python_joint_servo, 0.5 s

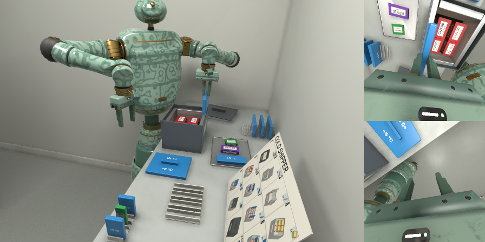R joints 117 66 -123 116 121 -91 53, 397 -331 1092, 0 0 -100, 36 -93 0, 56. L joints 81 29 -71 109 134 -135 78, 410 103 1138, 0 1 -100, -76 -65 -1, 16. Torso joints 441. Base. Camera 1199 -641 1498, -72 54 -44, 59 81 2
right.servo_j([2.040, 1.143, -2.145, 2.023, 2.107, -1.582, 0.918])
right.gripper.move(0.056)
left.servo_j([1.420, 0.499, -1.246, 1.900, 2.345, -2.352, 1.368])
left.gripper.move(0.016)
torso.move(0.441)
base.move(0.000, 0.000, 0.000)

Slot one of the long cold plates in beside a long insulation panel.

right.servo_j([2.043, 1.146, -2.145, 2.024, 2.109, -1.584, 0.918])
left.servo_j([1.432, 0.389, -1.284, 1.868, 2.317, -2.323, 1.440])
left.gripper.move(0.010)
